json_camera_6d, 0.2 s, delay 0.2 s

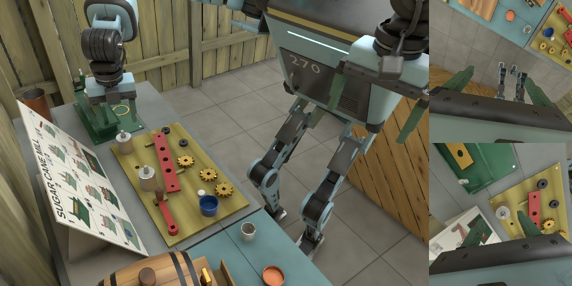R -254 -62 854, -3 74 67, 95 -19 26, 71. L 253 -41 539, -2 74 67, -73 -47 49, 110. Base. Camera 641, 2 -74 -67
{"right": {"position": [-0.254, -0.062, 0.854], "rotation": [-0.316, -0.640, 0.700, 0.948, -0.188, 0.256], "gripper": 0.071}, "left": {"position": [0.253, -0.041, 0.539], "rotation": [-0.682, 0.480, -0.552, -0.731, -0.473, 0.492], "gripper": 0.110}, "base": [0.000, 0.000, 0.000]}

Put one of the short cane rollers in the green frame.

{"right": {"position": [-0.249, -0.047, 0.857], "rotation": [-0.301, -0.642, 0.705, 0.953, -0.178, 0.245], "gripper": 0.071}, "left": {"position": [0.253, -0.042, 0.539], "rotation": [-0.682, 0.480, -0.552, -0.731, -0.473, 0.492], "gripper": 0.110}, "base": [0.000, 0.000, 0.000]}
